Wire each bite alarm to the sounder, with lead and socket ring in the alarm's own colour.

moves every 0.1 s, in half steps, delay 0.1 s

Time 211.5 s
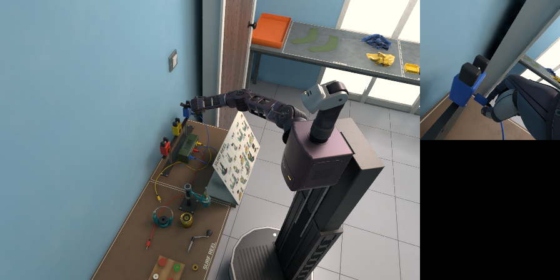C548 R486803566482598508534499594003t512528604i514551605m505537562r491534555l482533550e544733516

Ri499498500
Rt502502500
Rt502496500i499504499
Rt502495500
R503498497t502495500i499505499
Rt500498500
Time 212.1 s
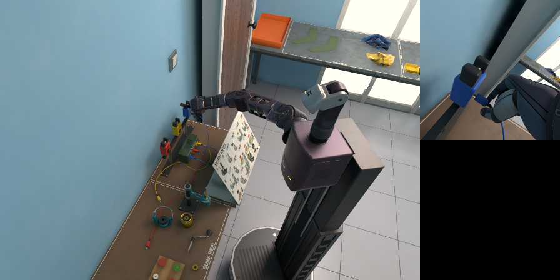C548 R486803566482598508534499594008t513525605i513553605m505537562r491534555l482533550e544733516

Ri500501501
hold
R500496500500502500500i500499500
R495494502500508500500
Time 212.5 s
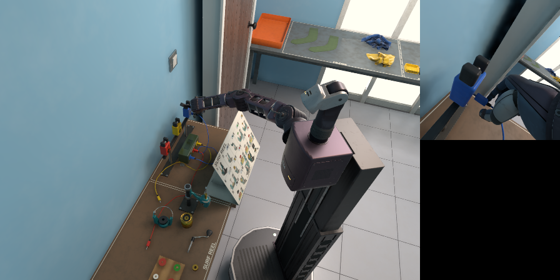C548 R486803566482598508534499594010t513524605i513555606m505537562r491534555l482533550e544733516

R492494502500510500500
hold
hold
hold
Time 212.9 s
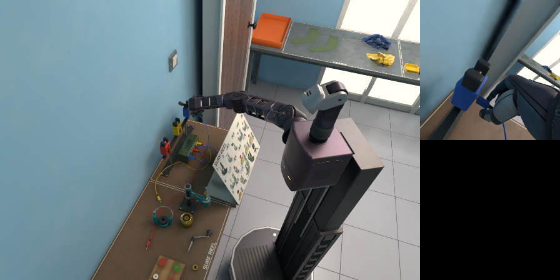C548 R485803567482598508538499592010t513524605i513554605m505537562r491534555l482533550e541734514

hold
hold
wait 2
R503496497t499505500i500496500
hold
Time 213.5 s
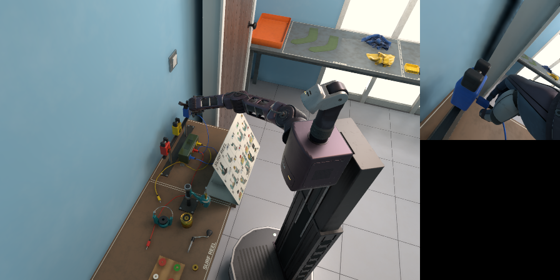C548 R485803567482598508538499592010t513524605i513554605m505537562r491534555l482533550e541734514

Rt500505500
Rt500505500i500497500
Rt501508498i501492498l500500499
Rt502520491i504480491m500500497r500500498l500500498
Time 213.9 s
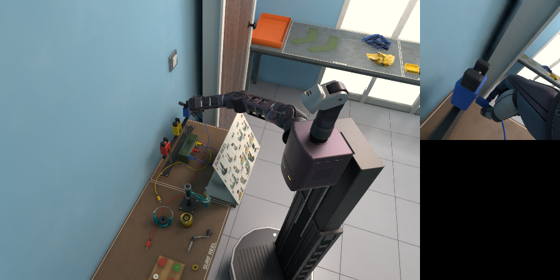C548 R485802566482598508538499592004t512528605i513552606m505537562r491534555l482533550e541734514

Rt504531484i506470483
Rt505532482i507469481r500500497l501500498
R501498497i506470483m500500497l501501498
Rr500500498
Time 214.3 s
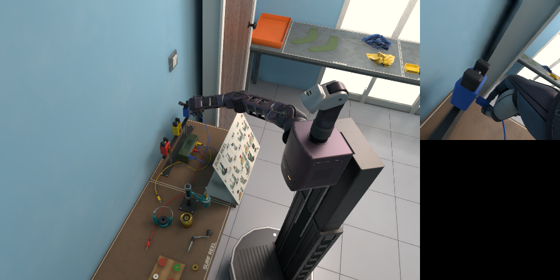C548 R485802567482598508538499592000t513531604i513549605m505537560r491534553l482533548e541734514

Ri506470482m500500497r500500498l500500498
Rm500500497r500500498l500500498
hold
R499498498m500500498r500500498l500500498
R495500498m500500498r500501498
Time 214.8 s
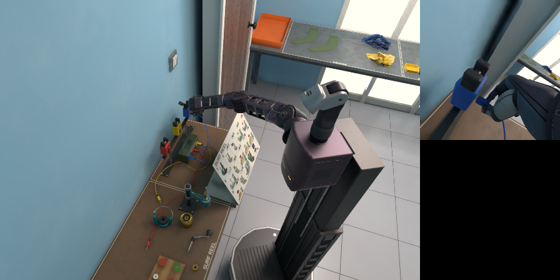C548 R485802567482598508538499592000t513531604i514549605m506537555r492534550l482534545e541734514

R492500497
R490500498500500500500
R488500499m500501499r500501498l500501499
hold
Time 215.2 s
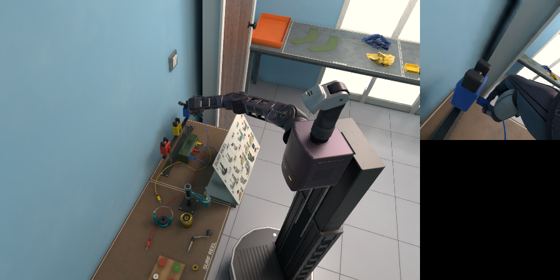C548 R484803567483598508539499592000t511531603i513549605m506537554r492535549l482534544e538734511

hold
hold
R489500494t509532482i507467479r500501500
R483502492t510533480i508466477
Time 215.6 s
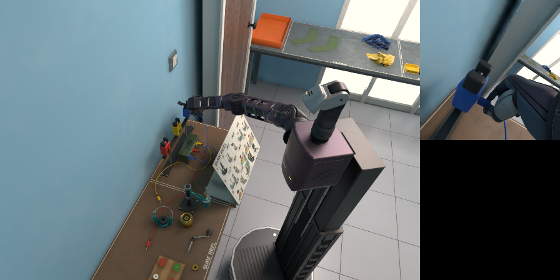C548 R484803567483598508539499592000t509532603i513550605m506538553r492536547l482535543e538735511

R481502493
R481502493
hold
hold
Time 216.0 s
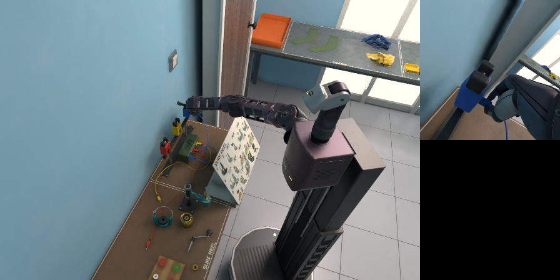C548 R483803567483598509540499592000t508533603i513550605m506538553r492536547l482535543e535735508

hold
R484500494t513532480i509464476
R484498494
R484500494
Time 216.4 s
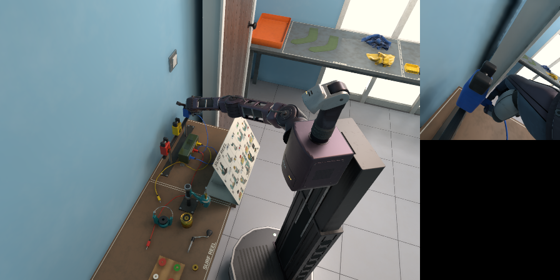C548 R482803567483598509540499592000t509533603i513551605m506538553r492536547l482535543e533735506

R482500495
hold
R484502494
Rt508532480i508464477e500500500
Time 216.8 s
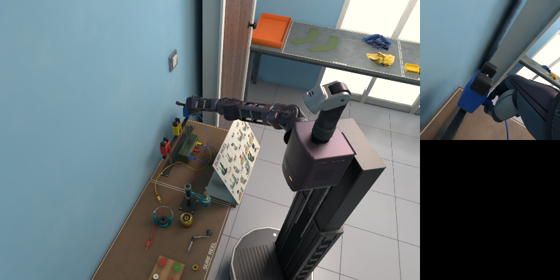C548 R481803567483598509540499592000t509533602i513551605m506538553r492536547l482535543e529735502

hold
hold
hold
R493500494
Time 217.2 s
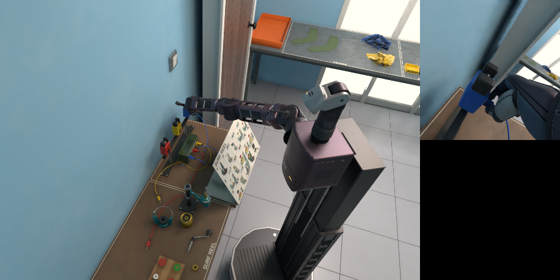C548 R481803567483598509540499592000t507534602i513552605m506538553r492536547l482535543e529735503

R500498496t512531481
R505498496
R507496497
hold
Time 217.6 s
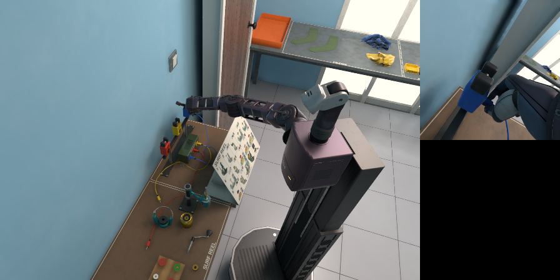C548 R482803567482598508539499592000t509534602i513552605m506538553r492536547l482535543e535735509

hold
hold
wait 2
R505494496
hold
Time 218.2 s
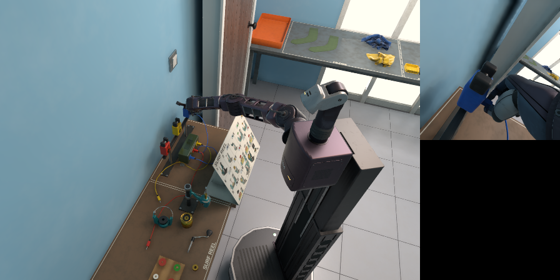C548 R482803567482598508539499592000t509534602i513551605m506538553r492536547l482535543e536734510

hold
hold
Rt504517492i503479491
R504496498t499500500i500499500
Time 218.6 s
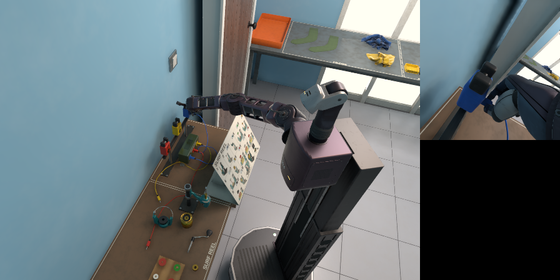C548 R482803567482598508539499592000t510533602i515552605m506538553r492536547l482535543e537734511

Rt500498500i499502500
Rt500496500i499504500
Rt501491500i499507499m500499502r500500501l500500501
Rt503489501i499508499m500499505r500500503l500499503
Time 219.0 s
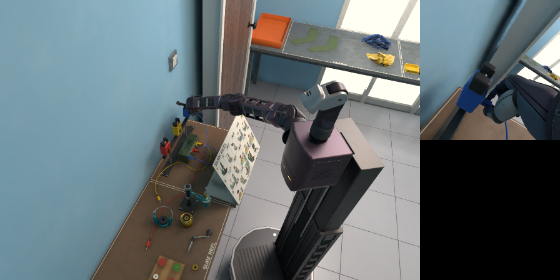C548 R482802567482598508539499592006t510529603i514556605m506538553r492536547l482535543e536734510

Rt503492502i499503500r500499504
Rm500500505r500498506l501499504
Rm500500504l501499503
Rm500499504l501499503
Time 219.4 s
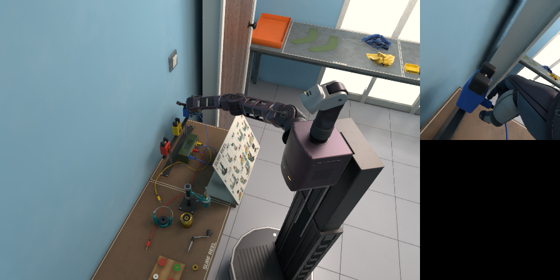C548 R482802567482598508539499592015t512521605i513559605m506537559r492534553l482533548e536734510

R503494497m500500502r500500502
R505486496m500500501r500500501
R505476496m500500501l500500501
R507468497
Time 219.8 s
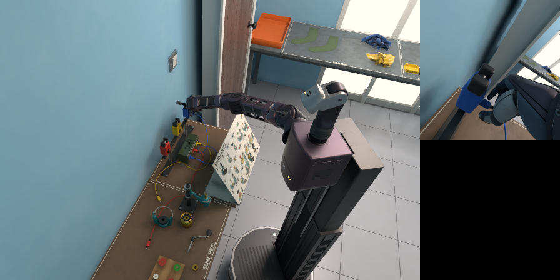C548 R482800567482598508539499592015t512521605i513559605m506537562r492534555l482532549e538733512

R507462497
R506462495
R504464494
R505468496
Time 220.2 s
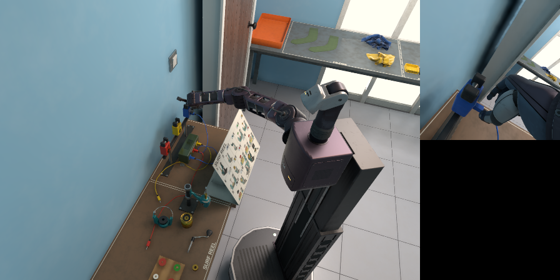C548 R483793566482598509539499592014t512521605i513559605m506536562r492534555l482532550e543728517

R505476496
hold
hold
hold
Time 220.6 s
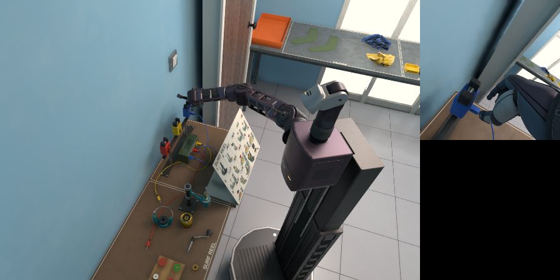C548 R484790566482598508539499592014t512521605i513559605m506536562r492534555l482532550e544727519

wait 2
R499500498
hold
R499500498
hold
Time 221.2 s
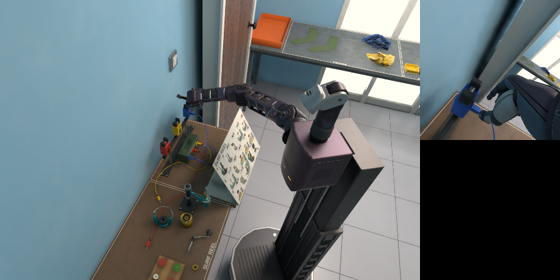C548 R483790566482598508539499592014t512521605i513559605m506536562r492534555l482532550e544727518

R501498497
hold
R503502488498494501500
R506508475494486501500
R508514465492480502500
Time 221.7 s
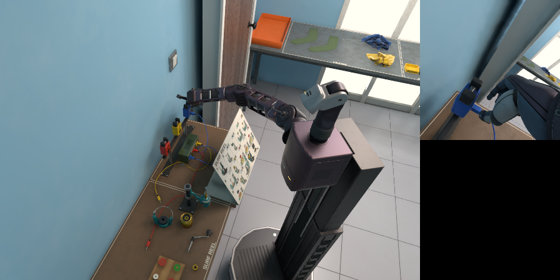C548 R483791565482598507536500593014t512521605i513559605m506536562r492534555l482532550e546726520

R509516456492474502500
R510520445493470499500
R512522435492466497500
R513524428491464495500
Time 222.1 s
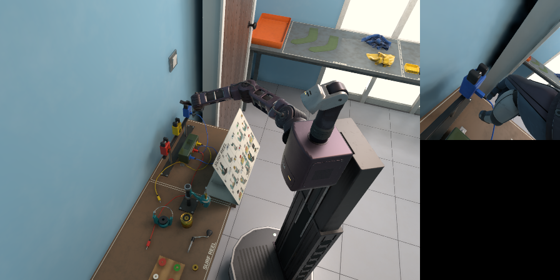C548 R485796553482598497514506599014t512521605i513559605m506536562r492534555l482532550e552724524

R514522425493464494500
R515522423495464494500
R518520419496464491500
R519520417496466491500
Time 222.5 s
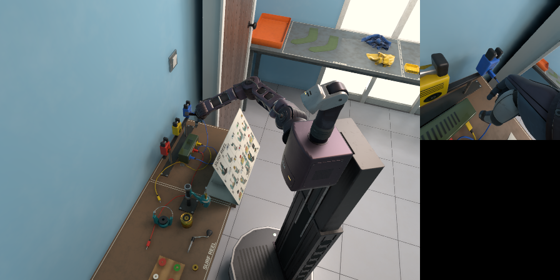C548 R488800539488599490491509599014t512521605i513559605m506536562r492534555l482532550e556722526

R522520418496466491500
R525520420496468491500
R528518428495470494500
R530516436496474495500
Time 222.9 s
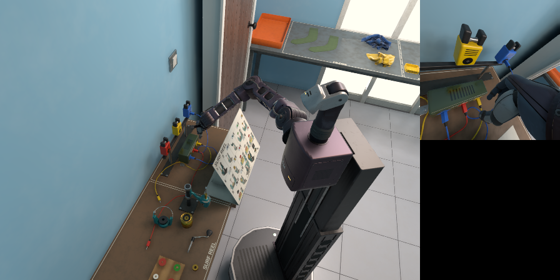C548 R493804523497599485469513594014t512521605i513559605m506536562r492534555l482532550e557722526

R529512443494476496500
R527510453494482496500
R523508463495484498500
R514506478
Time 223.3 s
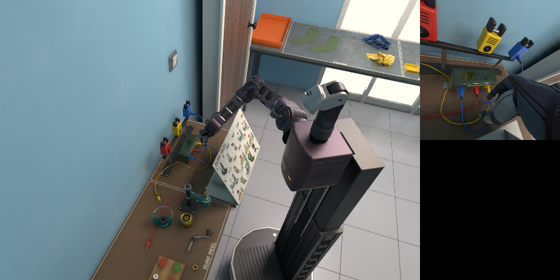C548 R499807512502598482455517588014t512521605i513559605m506536562r492534555l482532550e559722527

R507502490
hold
hold
hold
hold
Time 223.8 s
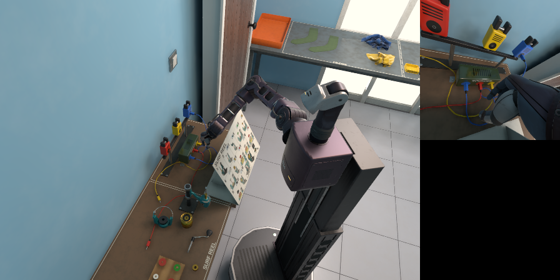C548 R500808510503598481453518586014t512521605i513559605m506536562r492534555l482532550e559722527

B502500503
B510502514
B522504531
B533506548
B541508559
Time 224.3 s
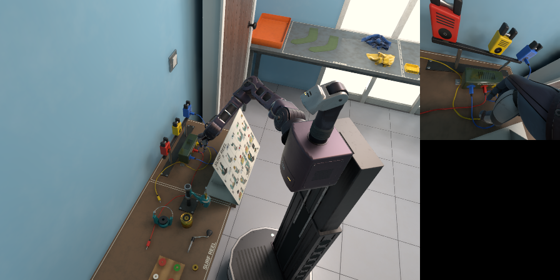C548 R490807502503598481448518583014t512521605i513559605m506536562r492534555l482532550e542722519

B545510566
B546511567
B544510564
B538508555
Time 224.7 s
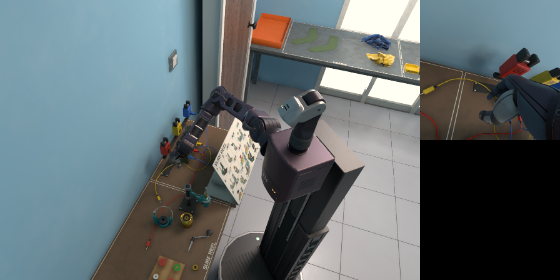C548 R457808469508598482433518572014t512521605i513559605m506536562r492534555l482532550e505722497

B530506544
B519504528
hold
hold
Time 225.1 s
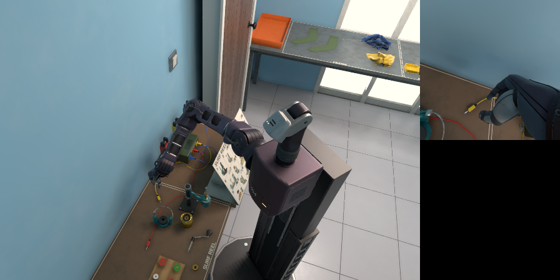C548 R441808447510598483425518563014t512521605i513559605m506536562r492534555l482532550e490722484

hold
hold
hold
hold
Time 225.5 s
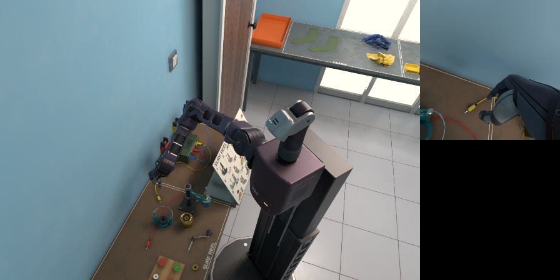C548 R442808449509598483425518564014t512521605i513559605m506536562r492534555l482532550e491722485

hold
hold
R502500499
R497508497501494502500
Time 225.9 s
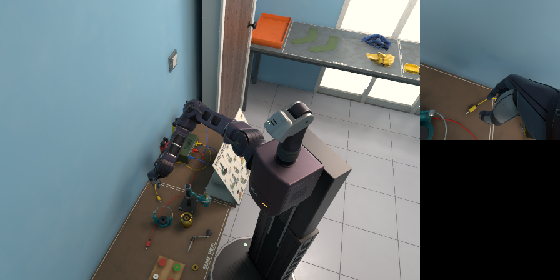C548 R442808448509598483425518564014t512521605i513559605m506536562r492534555l482532550e490722485

R490516493502486504500
R488522492502478505500
R487524495502474505500
R489524496502470508500
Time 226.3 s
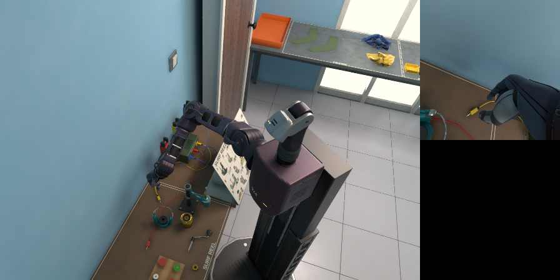C548 R439812447509599486416515553014t512521605i513559605m506536562r492534555l482532550e490725484

R492524497502466508500
R494524501502464510500
R495520502502464510500
R495516504500466509500
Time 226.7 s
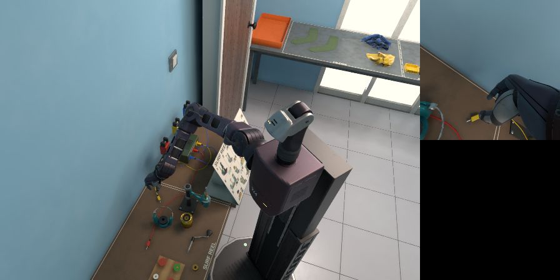C548 R437817448506599489405509530014t512521605i513559605m506536562r492534555l482532550e491727484

R498512505497466508500
R500510509494464507500
R501508511494464505500
R501506511491466504500
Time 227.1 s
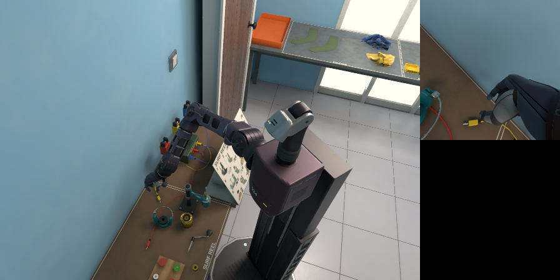C548 R437819449504599487400505508014t512521605i513559605m506536562r492534555l482532550e492726485

R501506513489466505500
R503504512488466503500
R504502514490468502500
R506500513490470502500
